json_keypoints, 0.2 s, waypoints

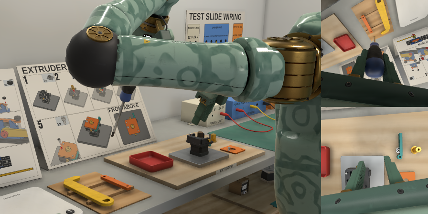R 526 -119 115, 39 6 -92, 18 -98 1, 40. L 425 261 291, 38 1 -92, 56 79 24, 29. Base. Camera -304 951 450, 66 -71 -22, -73 -69 4
{"right": {"points": [478.9, -125.8, 224.6, 521.0, -89.4, 114.2, 531.5, -148.0, 114.9]}, "left": {"points": [379.5, 260.9, 401.8, 439.0, 280.8, 296.6, 411.5, 242.1, 285.1]}, "base": [0.0, 0.0, 0.000]}

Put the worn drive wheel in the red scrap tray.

{"right": {"points": [450.8, -96.6, 226.7, 489.4, -57.8, 115.8, 503.7, -115.6, 116.6]}, "left": {"points": [379.5, 261.0, 401.9, 431.0, 269.5, 293.4, 419.7, 253.7, 288.7]}, "base": [0.0, -0.1, 0.000]}
